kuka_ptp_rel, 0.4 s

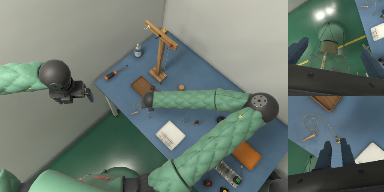R joints -52 124 32 137 72 -57 79, 560 -300 151, 20 -4 -98, 1 -100 4, 20. L joints 142 35 -99 124 -43 85 -95, 444 21 597, 0 0 -100, 0 -100 0, 110. Torso joints 706. Camera 136 -217 1338, 38 -4 -92, -7 -100 1

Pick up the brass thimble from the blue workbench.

R: PTP_REL {A1 -5.01, A2 2.96, A3 -5.01, A4 -2.23, A5 -6.94, A6 9.44, A7 -6.54}
L: PTP_REL {A1 0.07, A2 -0.05, A3 0.04, A4 -0.01, A5 0.06, A6 0.02, A7 0.06}
